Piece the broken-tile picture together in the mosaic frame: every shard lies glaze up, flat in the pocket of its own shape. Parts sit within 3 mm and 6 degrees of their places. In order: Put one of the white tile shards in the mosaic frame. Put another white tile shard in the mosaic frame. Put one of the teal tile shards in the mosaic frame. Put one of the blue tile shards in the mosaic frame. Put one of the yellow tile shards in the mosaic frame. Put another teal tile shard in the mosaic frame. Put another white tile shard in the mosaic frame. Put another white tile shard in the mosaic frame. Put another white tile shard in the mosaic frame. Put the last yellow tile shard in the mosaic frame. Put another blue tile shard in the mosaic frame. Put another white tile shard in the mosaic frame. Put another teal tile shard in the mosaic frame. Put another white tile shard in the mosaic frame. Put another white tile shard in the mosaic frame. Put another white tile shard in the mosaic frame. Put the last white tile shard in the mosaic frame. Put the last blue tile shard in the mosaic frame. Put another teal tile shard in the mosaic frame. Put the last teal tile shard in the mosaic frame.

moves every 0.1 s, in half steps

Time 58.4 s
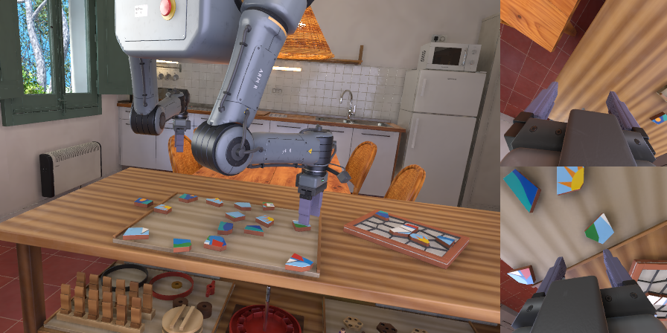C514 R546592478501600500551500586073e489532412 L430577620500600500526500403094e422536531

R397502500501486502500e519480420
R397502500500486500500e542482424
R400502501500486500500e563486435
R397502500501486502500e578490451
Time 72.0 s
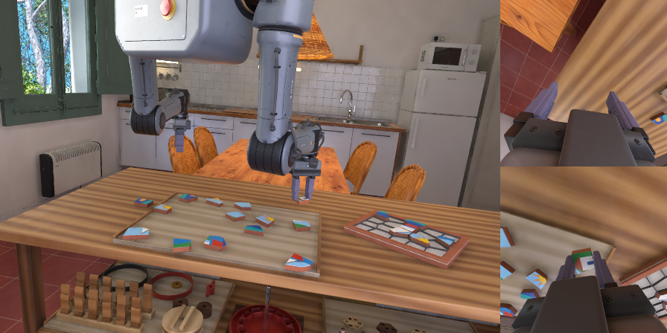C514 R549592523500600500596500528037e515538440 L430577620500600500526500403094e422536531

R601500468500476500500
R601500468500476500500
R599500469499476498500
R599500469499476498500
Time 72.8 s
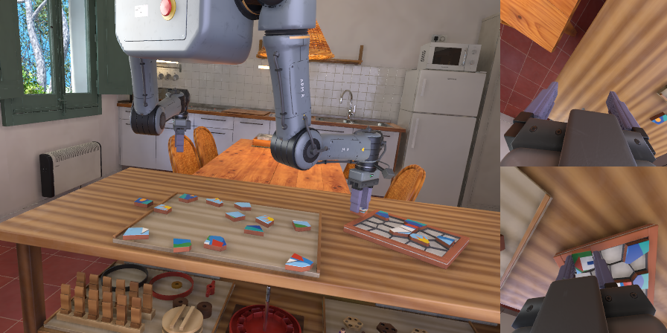C514 R595594509500600500578500563037e529535448 L430577620500600500526500403094e422536530

R553508482500480500500
R536506488500484500500
R518506496
R504502499500498500500
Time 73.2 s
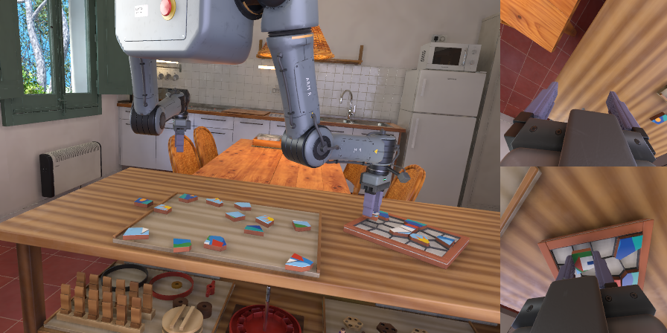C514 R602595507500600500571500570037e535534449 L430577620500600500526500403094e422536530

hold
hold
R500512500
R499522498
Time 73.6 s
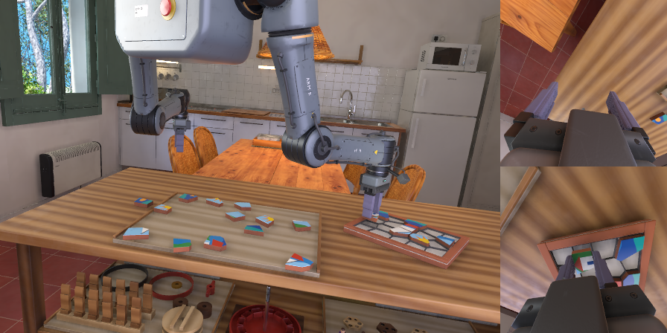C514 R602597507500600500571500570037e536534448 L430577620500600500526500403094e422536531

R499524498
R498522501
R499514503
R500508500500500500510
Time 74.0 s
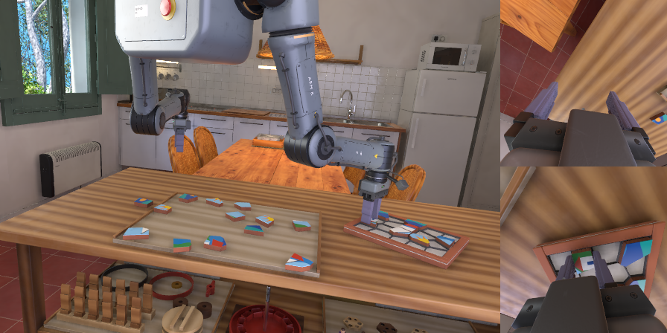C514 R601601507500600500571500570037e537534447 L430577620500600500526500403094e422536531

R502502499500500500506
R500500500
hold
hold
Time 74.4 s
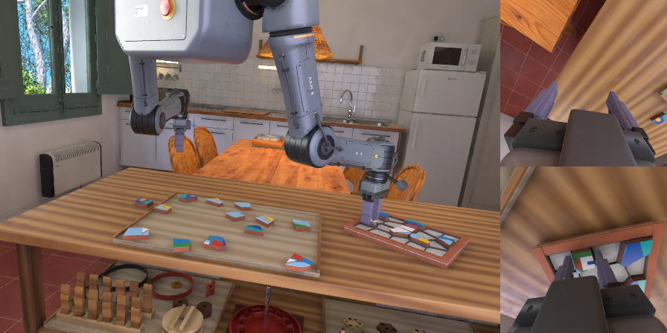C514 R602601507500600500571500570043e537534447 L430577620500600500526500403094e422536531

R500490500
R498478501500500500513
R490470502500496500500
R476470505500490500500
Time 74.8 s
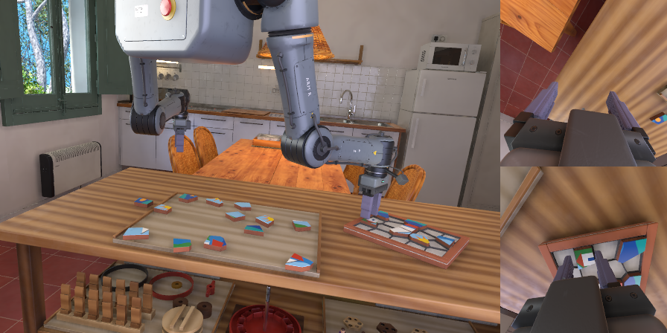C514 R600596507500600500569500572044e535534448 L430577620500600500526500403094e422536531

R456476508500484500500
R438482513500478500500
R419488518498476501500
R407494520498478501500
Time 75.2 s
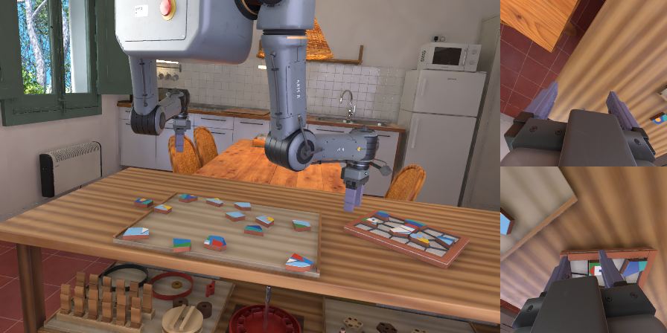C514 R585592510500600500557500582056e526536447 L430577620500600500526500403094e422536531

R403498520500478500500
R403500520500476500500
R405500519500476500500
R405500521501476502500
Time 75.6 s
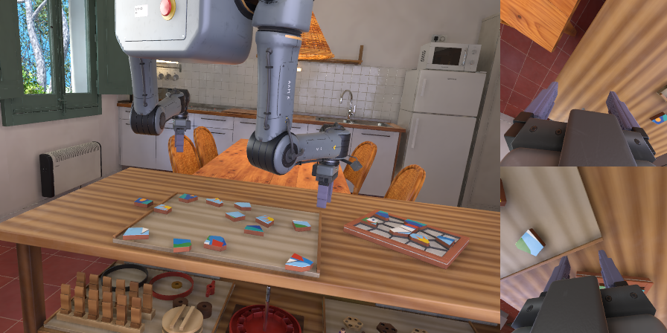C514 R563592514501600500541500591056e516538442 L430577620500600500526500403094e422536531

R403500522501476502500
R403500520500478500500
R404500517500478500500
R405500519501476502500
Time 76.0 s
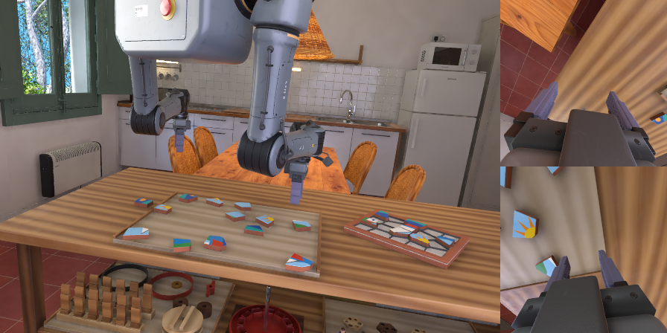C514 R542592518501600500524500597056e510538438 L430577620500600500526500403094e422536531

R403502522501476502500
R403502522500478500500
R405504519500478500500
R406506518499476503500
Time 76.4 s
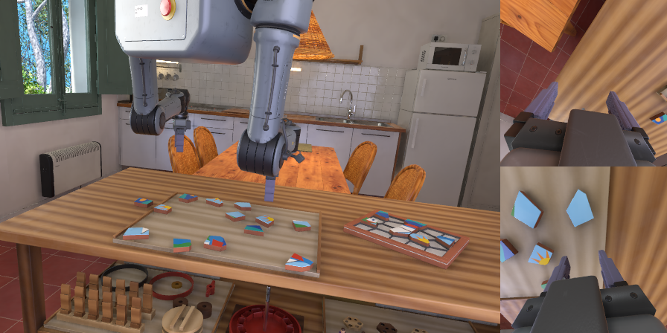C514 R520593523501600500507500600056e509538437 L430577620500600500526500403094e422536531

R415508517499476503500
R425510517500478500500
R447510512500482500500
R466508506501486502500
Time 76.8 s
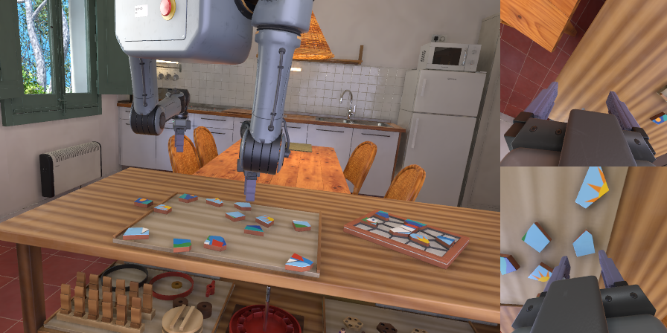C514 R507594525501600500492501600056e510538439 L430577620500600500526500403094e422536531

R482504504501492502500
hold
hold
hold
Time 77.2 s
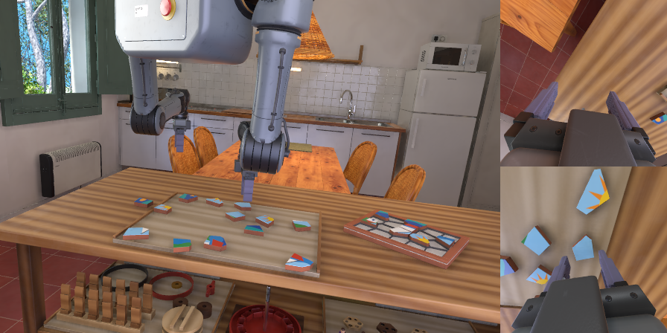C514 R504595526500600500489500599056e510538440 L430577620500600500526500403094e422536530

R502514499
R502528499
R502530499
R500524500
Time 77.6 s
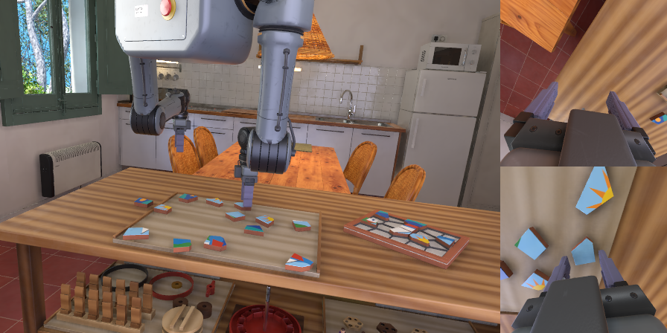C514 R505600526500600500489500599056e513538440 L430577620500600500526500403094e422536531

R500516500
R498510501
hold
hold
